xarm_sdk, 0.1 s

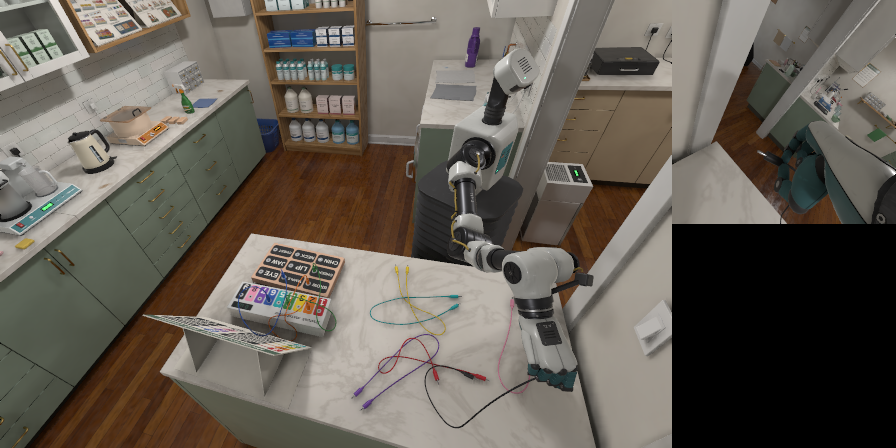R 497 -698 1206, 18 -7 -98, 73 -65 19, 0, tips 17 37 106, 19 53 108, 7 45 63, -10 43 56, -22 42 51. Base. Camera 432 -1135 1898, -57 46 -68, 69 72 -9
arm.set_servo_cartesian([497.3, -697.5, 1205.5, 169.2, -3.8, 49.1])
arm.set_gripper_position(0)
arm.move_thumb(17.1, 37.4, 105.9)
arm.move_index(19.1, 53.3, 107.7)
arm.move_middle(6.6, 45.2, 62.6)
arm.move_ring(-10.3, 43.4, 56.0)
arm.move_little(-21.9, 41.6, 51.1)
base.move(0.0, 0.0, 0.0)

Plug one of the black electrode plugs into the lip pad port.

arm.set_servo_cartesian([484.9, -691.9, 1266.3, 165.0, -3.9, 53.9])
arm.move_thumb(18.2, 43.4, 102.8)
arm.move_index(20.1, 47.4, 104.3)
arm.move_middle(6.6, 44.9, 62.8)
arm.move_ring(-10.5, 43.7, 55.8)
arm.move_little(-21.2, 40.7, 51.5)
base.move(0.1, 0.1, 0.0)
